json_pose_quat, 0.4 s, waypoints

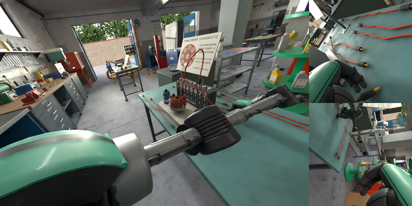R 447 -381 1138, 54 -30 -78, 56 82 8, 24, tips 15 27 124, 24 66 126, 6 66 126, -10 41 65, -22 39 59. L 736 167 826, -6 17 -98, -63 -77 -10, 24, tips 14 -27 124, 24 -66 126, 6 -66 125, -10 -40 66, -21 -39 60. Base. Head 51 22. Camera 157 72 1240, 49 72 -49, 76 -63 -17
{"right": {"position": [0.447, -0.381, 1.138], "rotation": [0.323, 0.290, 0.899, -0.062], "gripper": 0.024, "thumb": [0.015, 0.027, 0.124], "index": [0.024, 0.066, 0.126], "middle": [0.006, 0.066, 0.126], "ring": [-0.010, 0.041, 0.065], "little": [-0.022, 0.039, 0.059]}, "left": {"position": [0.736, 0.167, 0.826], "rotation": [0.071, -0.939, 0.331, 0.055], "gripper": 0.024, "thumb": [0.014, -0.027, 0.124], "index": [0.024, -0.066, 0.126], "middle": [0.006, -0.066, 0.125], "ring": [-0.010, -0.040, 0.066], "little": [-0.021, -0.039, 0.060]}, "base": [0.000, 0.000, 0.000], "head": [0.891, 0.385]}

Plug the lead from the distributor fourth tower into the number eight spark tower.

{"right": {"gripper": 0.023, "thumb": [0.015, 0.028, 0.125], "index": [0.024, 0.065, 0.126], "middle": [0.006, 0.066, 0.125], "ring": [-0.010, 0.041, 0.066], "little": [-0.021, 0.039, 0.059]}, "left": {"position": [0.736, 0.167, 0.824], "rotation": [0.072, -0.939, 0.331, 0.054], "gripper": 0.017, "thumb": [0.015, -0.033, 0.124], "index": [0.024, -0.060, 0.126], "middle": [0.006, -0.061, 0.125], "ring": [-0.010, -0.040, 0.065]}}
